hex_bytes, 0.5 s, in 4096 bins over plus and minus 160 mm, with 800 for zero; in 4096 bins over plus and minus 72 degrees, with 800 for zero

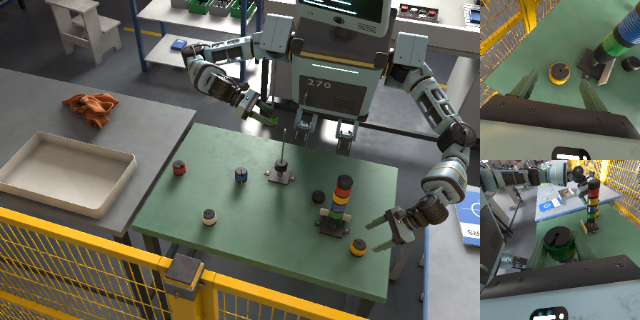R 119 976 1158, 87 35 -35, -37 0 -93, 47. L 450 1180 793, -72 69 -3, -4 0 100, 78. Base. Camera 2063, 1 72 70, 100 -1 0

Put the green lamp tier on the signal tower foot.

83B818AD28007FD7FAADB8008008008008008004A3800800800
